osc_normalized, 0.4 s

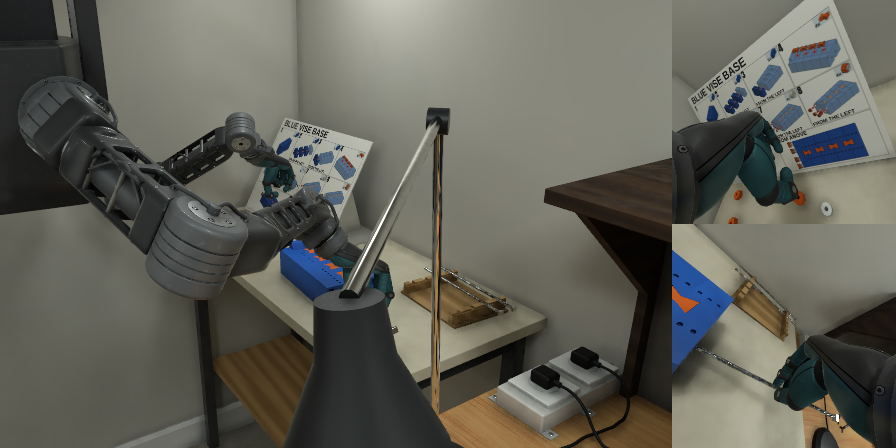R 495 -354 60, -1 -27 -96, 97 -22 5, 1, tips 16 38 124, 24 52 126, 7 54 124, -10 43 56. L 537 198 120, 7 4 -100, -86 -50 -9, 14, tips 18 -27 106, 17 -68 107, 6 -43 75, -10 -40 66. Base. Camera -1 -1218 595, 42 84 -34, 90 -44 0

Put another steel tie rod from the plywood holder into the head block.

[-0.028, 0.034, 0.031, -0.084, -0.007, -0.043, 1.00, 0.000, 0.000, 0.000, 0.000, 0.000, 0.000, 0.000, 0.000, 0.000, 0.000, 0.000, 0.000, 0.000, 0.000, 0.000, 0.000, 0.000, 0.000, 0.71, 0.000, 0.000, 0.000, 0.000, 0.000, 0.000, 0.000, 0.000, 0.000, 0.000, 0.000, 0.000, 0.000, 0.000, 0.000]
